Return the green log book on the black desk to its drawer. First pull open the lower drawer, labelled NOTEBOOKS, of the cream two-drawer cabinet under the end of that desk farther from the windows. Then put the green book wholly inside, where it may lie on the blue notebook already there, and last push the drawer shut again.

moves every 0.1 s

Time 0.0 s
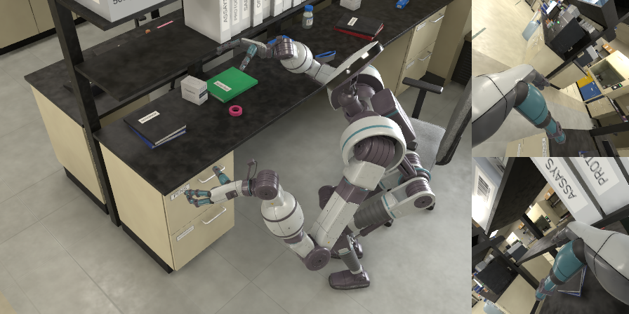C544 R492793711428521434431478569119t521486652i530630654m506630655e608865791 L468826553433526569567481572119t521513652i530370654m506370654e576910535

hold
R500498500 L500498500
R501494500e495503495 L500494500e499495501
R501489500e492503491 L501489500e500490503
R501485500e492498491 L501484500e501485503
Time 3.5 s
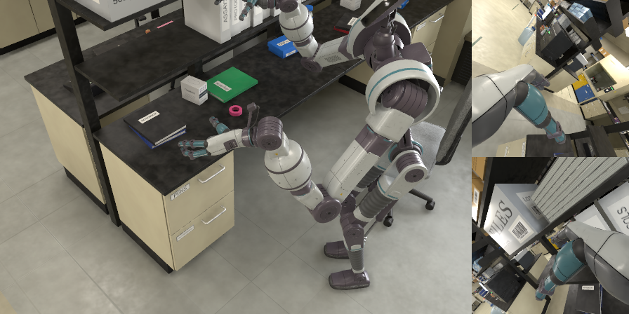C544 R492733711428521434431478569119t521486652i530630654m506630655e596827767 L468766553433526570567481572119t521513652i530370654m506370654e580848546

R504505501503499500500t500501500i500499500m500499500 L502504504498501501500t500499500i500501500m500501500
R505514503506497500500t500504501i500496501m500496500 L503513509495502503500t500496501i500504501m500504500
R508525506509495500500t500507501i500493501m500492500 L505523515492504506500t500493501i500507501m500508500
R511532509512493501500t500509501i500491501m500490500 L507531520490505508500t500491501i500509501m500510500
R514539509514491501500t500510500i500490500m500489500 L509538524489506509500t500490500i500510500m500511500
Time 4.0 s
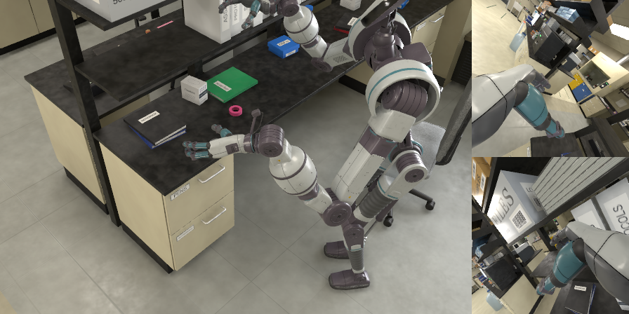C544 R496746714433532432425468558104t522496653i530620655m506621654e610829771 L470778560435529570572497569104t522504653i530380655m506380654e590855547

R514542510515490501500t500511500i500490500m500489500 L509541526488507510500t500489500i500510500m500511500
R514544511515490502500t500511500i500490500m500489500 L509543527487507510500t500489500i500510500m500511500
R513545512516491502500t500506500i500496500m500495500 L508543527487507510500t500489500i500510500m500510500
R513546512516492502500t500505500i500497500m500495500 L508544527487507510500t500489500i500510500m500510500
R513546512516491503500t500504500i500497500m500496500 L508544527487508511500t500489500i500510500m500511500
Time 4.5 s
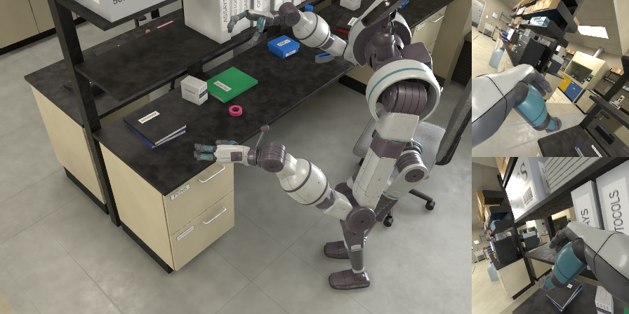C544 R504771720443550434419451533080t522508653i530609655m506608654e640829777 L475801575438536569578527556070t522487653i530397655m506397654e615864548

R513547513516491503500 L509544527487508511500t500490500i500511500m500511500
R512547514516492503500t500503500i500499500m500499500 L509543527488508510500t500498500i500502500m500501500
R512548515517493504500t500509500i500495500m500497500 L508543527488508510500t500487499i500509499m500504499
R511548517517493504500t499500500i500499500m500499500 L507544527487508510500t500501500i500502500m500502500
R510549518517494504500t500498500m500501500 L507544527487507509500t500499500
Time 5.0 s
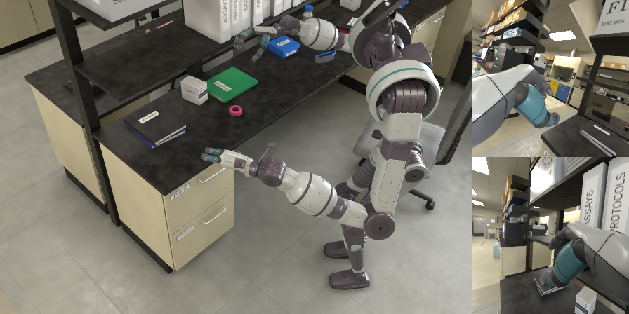C544 R511798729447565445421439504071t521513653i530605655m506605655e662822780 L479825589440542568577553535051t522477653i530407655m506405654e633864538

R509548519517495504500m500501500 L507543527487508509500
R508549521517495504500t500498500 L507543527487508510500
R507547522517496504500 L506543527487508510500
R505547524517497503500 L506544528487509509500
R502546526517498503500 L506543527487509509500
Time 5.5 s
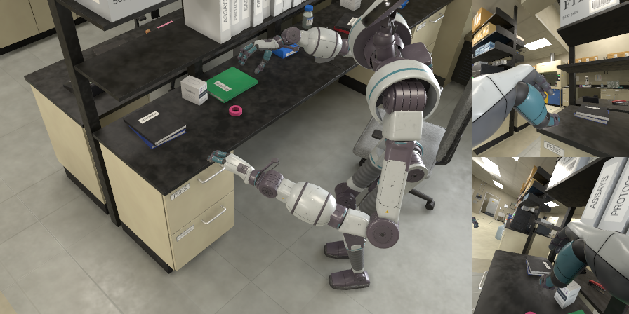C544 R515824742445575463427436479075t521511653i530606655m506606654e672825775 L482848605441548565569572508053t522479653i530406655m506405654e634857522

R499545528517499503500 L506543527487509509500
R497544530517499503500 L506543529487509509500
R494542532517500502500 L505541529487509509500
R490540534517502502500 L504542529487509509500
R486536536517502502500 L503542529487509508500
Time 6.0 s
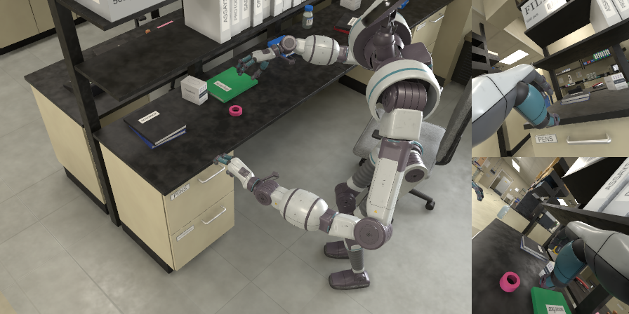C544 R511848760441580487430441459075t521511653i530606655m506606654e672831770 L485872620441554561554582480053t522479653i530406655m506405654e622851515

R483534536517502501500 L503541529487509508500
R478529537517503501500e482498507 L503535526489508507500
R475527538517504501500e478496509 L502528521491507506500
R472523539517504500500 L501519514494505504500
R470521538516503499500 L501512509496503502500
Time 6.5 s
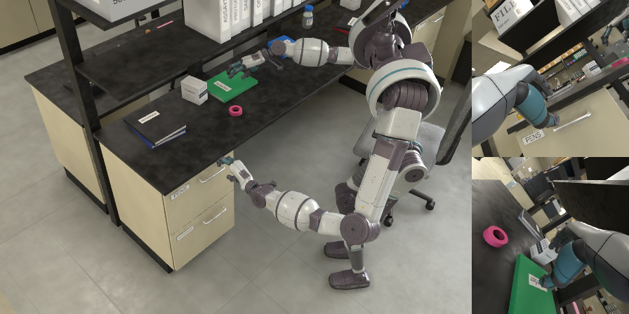C544 R498863781440578515428455446075t521511653i530606655m506606654e661831773 L486888631442557558541582461053t522479653i530406655m506405654e611849518

R467517538516503499500
R465514538516503498500 L500501501
R463512537516502497500
R462510536516501497500
R461508536515501497500
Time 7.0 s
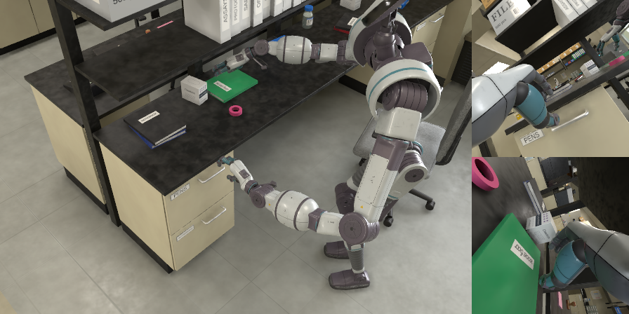C544 R479871802444573538426475438075t521511653i530606655m506606654e640827778 L486888632442557558541582460053t522479653i530406655m506405654e610849518

R460506535514501496500
R464505530512501496500
R470503525510500497500
R479501517507500498500
R488499510505500498500
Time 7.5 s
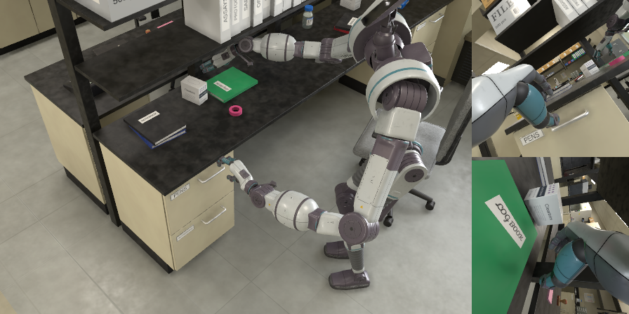C544 R463873816448568551425491435075t521511653i530606655m506606654e618824778 L486888632442557558541582460053t522479653i530406655m506405654e610849518

R495499503
R498499500
hold
hold
R498506504499501499500
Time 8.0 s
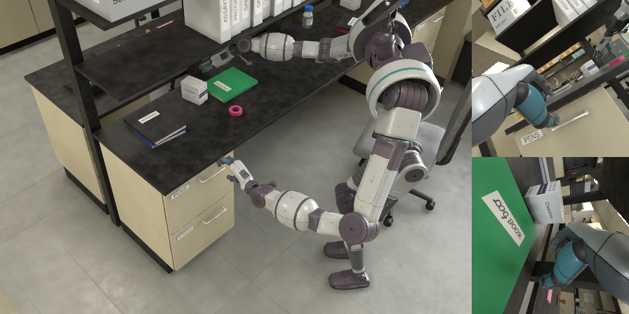C544 R462873817448568552425493435075t521511653i530606655m506606654e616824777 L486888632442557558541582460053t522479653i530406655m506405654e610849518

R496514509498501498500
R495522511497500498500
R494525510497500498500
R497525506
R502521501499500499500
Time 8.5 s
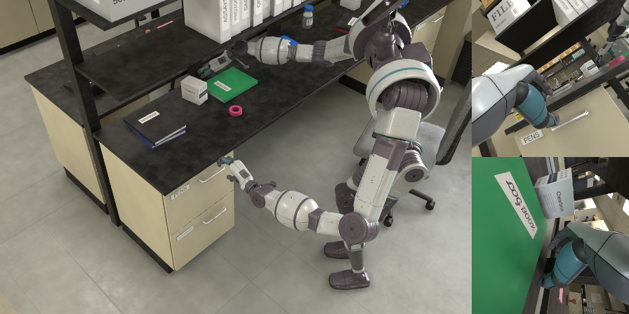C544 R460885821451572549424493435075t521511653i530606655m506606654e608826773 L486888632442557558541582460053t522479653i530406655m506405654e610849518

R512512495
R520504490500499500500
R524501488500498500500
R524501488500498500500
R524502487500498500500t502499500
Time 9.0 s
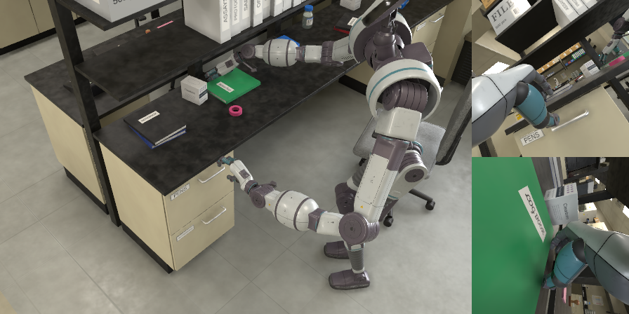C544 R471887815450572548426493434074t519511653i529606655m506606654e619827775 L486888632442557558541582460053t522479653i530406655m506405654e610849518

R525502486500497500500t503499500
R527502486
R530502485t503498500i501499499
R532502484499498499500
R534502483t503498500e536498503
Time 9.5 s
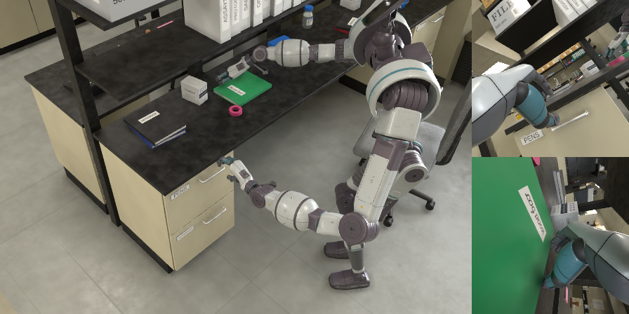C544 R486887808449572546428493431074t520511653i529606654m506606654e637826779 L486888632442557558541582460053t522479653i530406655m506405654e609849518

R534502483t504498500
R534502482499501500500i501499500
R534502482i501500501
R534502480500502500500
R533503479500503499500i501500501e535511485
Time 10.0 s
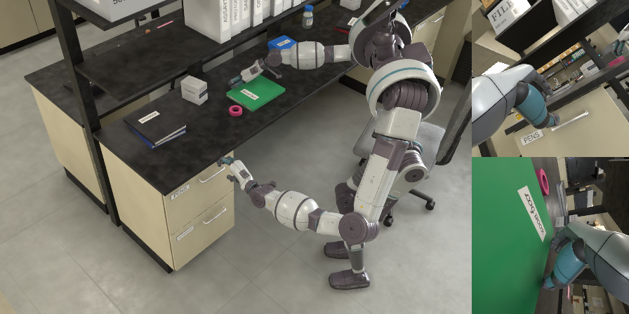C544 R504887798450572547426493433075t521510653i530606655m506606654e656825779 L486888632442557558541582460053t522479653i530406655m506405654e609849518

R532503478499503499500e534516480
R530502476499503499500
R528502474
R526502472t504499501 L499499500
R524503470499499499500
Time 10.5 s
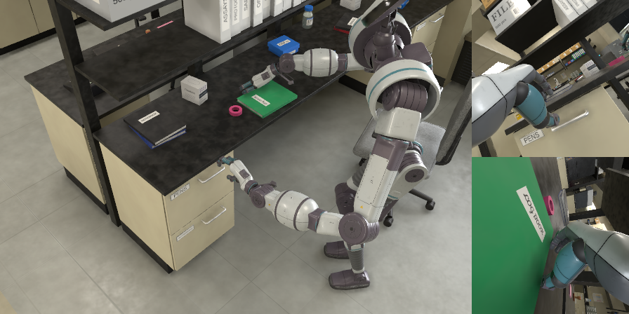C544 R519887785452573548424493435076t521509653i530605655m506606654e673832769 L486888632442557558541582460053t522479653i530406655m506405654e609849518

R522503468499497499500
R520503467499495499500t502500500i501501499e521498492
R519503468499494499500t501505500i500498500m500498500e518494497
R516503471499493499500t501511500i500495500m500496500e515490502
R512503478499494499500t501514499i500492500
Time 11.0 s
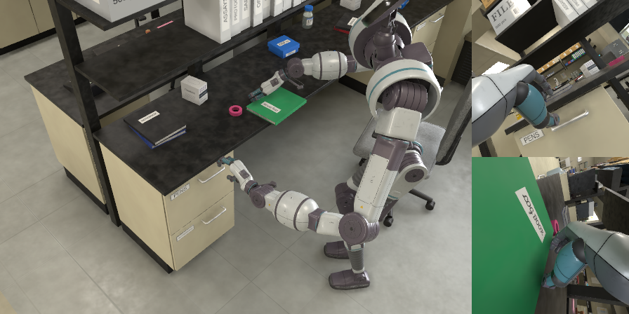C544 R528887769448574542431493428067t520515654i529603655m506603655e683830766 L486888632442557558541582460053t522479653i530406655m506405654e609849518

R507502485t502508500i500495500
R504502493499498500500t501500500i501499500m500501500
R502502497t501496500i501502500m500502500
Rt501495500i501503500
Rt501495500i501503500m500502500
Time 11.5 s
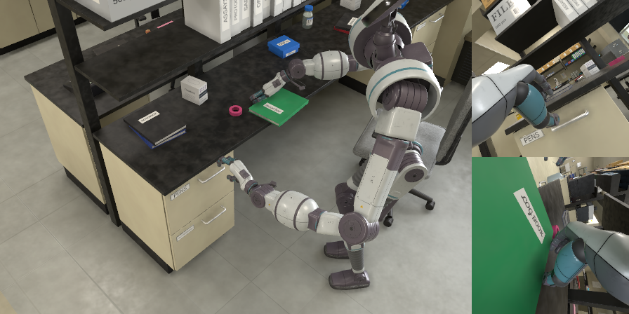C544 R529887766447575540433492426064t520518653i529601655m506604654e685828767 L486888632442557558541582460053t522479653i530406655m506405654e609849518

R501501499t502494500i501504500
R500495497501499499500
R499487494503498498500t502496500
R497477486506496497500
R497472478508494495500
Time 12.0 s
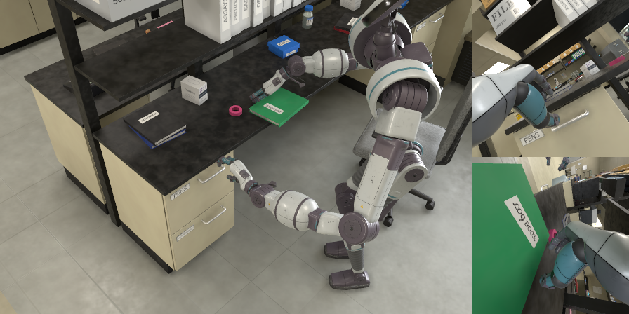C544 R529880762448574543436499423072t522512653i530604655m506605654e684828768 L486888632442557558541582460053t522479653i530406655m506405654e610849518

R497474470510492494500t500498500i500502500m500501500e486501506
R498480464512491493500e482503507
R500487461513491492500i500501500e478503508
R502491461513491491500e475502508
R503494461513491491500e473503507
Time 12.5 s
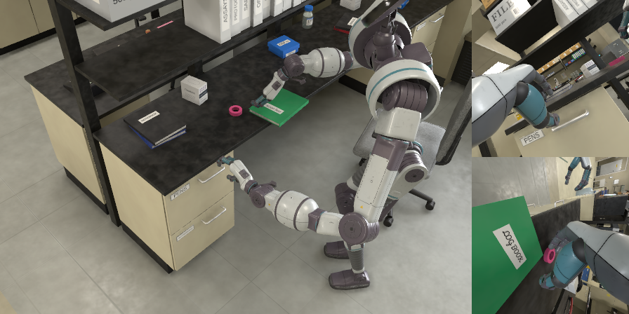C544 R529871743450570551451526417075t521511653i530606655m506605654e674829771 L486888632442557558540582460053t522479653i530406655m506405654e610849518

R504498461513491492500e471505505
R506503462513492492500e471509502
R508506463513492492500e471512497
R511511463514492492500
R514515464514493493500
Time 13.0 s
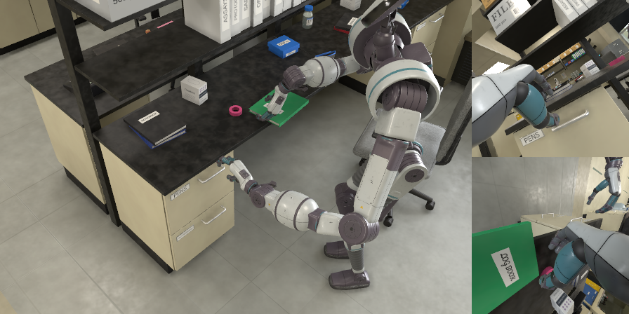C544 R534874723450562561469554421075t521510653i530606655m506606654e660834771 L486888632442557558541582460053t522479653i530406655m506405654e610849518

R517519468515493493500
R520522473515493494500
R524523479515493495500
R527523486515493495500
R529521493515493496500
